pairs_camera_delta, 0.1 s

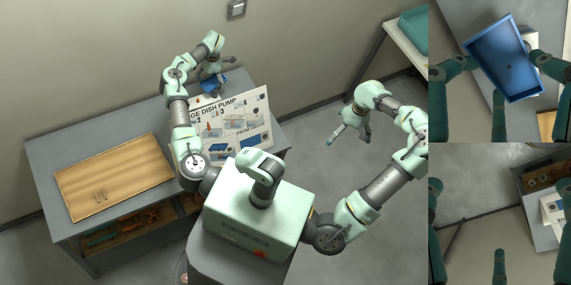R 474 -40 1561, -4 47 88, -90 -40 17, 142, tips 0 -82 147, 71 41 147, -71 41 147. L -13 -276 1890, -4 47 88, 65 68 -34, 65, tips 0 49 146, 30 -20 146, -31 -20 146. Base. Camera 2477, 4 -47 -88

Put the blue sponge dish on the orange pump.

R: position x=+0 y=+0 z=+0 rotation rx=-0.1 ry=+0.0 rz=+0.0 | L: position x=-6 y=+5 z=-1 rotation rx=-0.2 ry=+0.8 rz=+1.5 grip=-15 thumb thumb_x=+0 thumb_y=-19 thumb_z=-3 index index_x=+0 index_y=+12 index_z=-1 middle middle_x=+0 middle_y=+12 middle_z=-1 | base forward=+0 left=+0 turn_left=+0.0
